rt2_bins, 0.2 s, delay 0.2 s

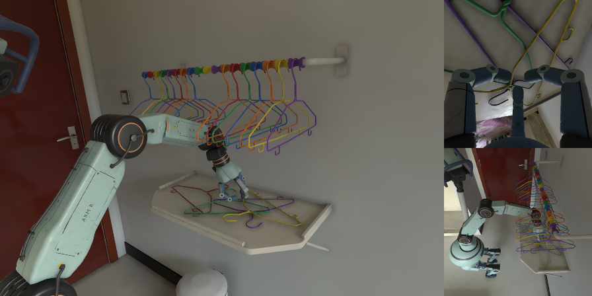R 617 -60 44, 26 -29 -92, 58 -71 39, 22, tips 0 -19 133, 16 10 133, -16 10 133. Base. Camera -131 -582 490, 75 60 -27, 61 -79 -7

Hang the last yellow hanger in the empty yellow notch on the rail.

0 133 127 118 126 128 123 216 128 128 128 128 128 128 128 128 128 128 128 128
